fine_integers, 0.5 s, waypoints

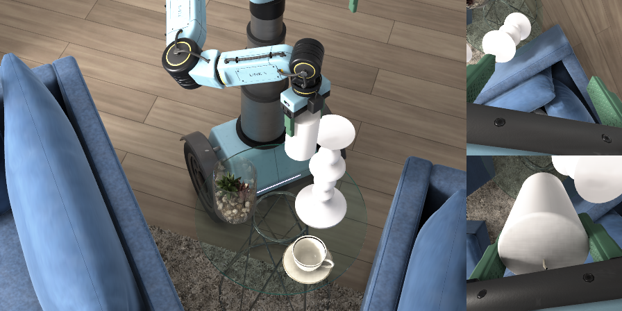R 515 -163 1104, 7 1 -100, -21 98 -1, 77. L 379 86 1283, 0 0 -100, 0 100 0, 110. Camera 1403 -745 2487, -52 23 -82, 42 91 -1
51548,-16285,110425,-3317,30545,-14,7721,37907,8605,128275,9,-31411,-5,11000

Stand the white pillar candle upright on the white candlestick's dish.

49581,-8890,110791,-3322,30536,-15,6023,37850,8648,128288,13,-31414,2,11000
